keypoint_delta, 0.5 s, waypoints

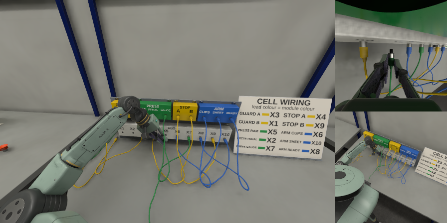R -25 385 436, 51 84 15, 86 -51 -9, 14. Base. Camera 480, 0 46 89, 100 0 0

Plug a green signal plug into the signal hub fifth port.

R506505499510494501487508503
